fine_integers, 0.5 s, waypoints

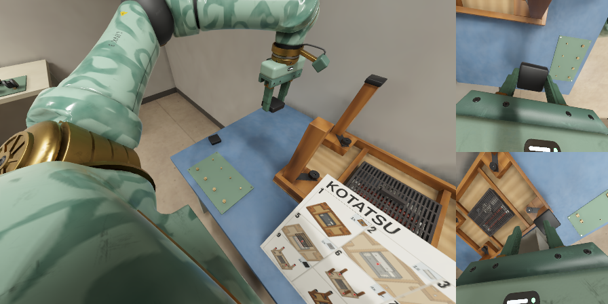R 551 -392 356, 20 -4 -98, -49 -87 -6, 45. L 551 269 286, 1 0 -100, -99 14 -1, 50. Base. Head 48 50. Camera 173 57 545, 43 48 -77, 74 -67 0
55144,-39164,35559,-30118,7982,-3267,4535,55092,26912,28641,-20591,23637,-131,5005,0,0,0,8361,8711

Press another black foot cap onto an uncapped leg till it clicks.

55108,-39159,35627,-30108,7978,-3285,4535,54541,11455,36544,-21773,22580,-137,4007,2,-5,2,8358,8710
